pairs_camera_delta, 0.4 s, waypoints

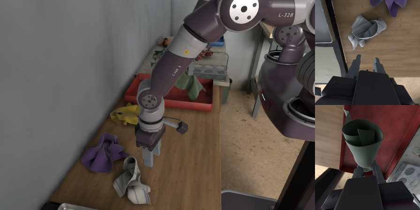R 162 -173 1140, 0 84 55, -24 -53 81, 29. L -17 159 679, 0 84 55, 42 -50 76, 40. Base. Camera 1419, -2 -84 -55

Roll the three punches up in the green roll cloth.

R: position x=+7 y=-30 z=+56 rotation rx=+0.0 ry=+10.9 rz=+6.8 grip=-9 | L: position x=+0 y=+0 z=+0 | base forward=+0 left=+0 turn_left=+0.0
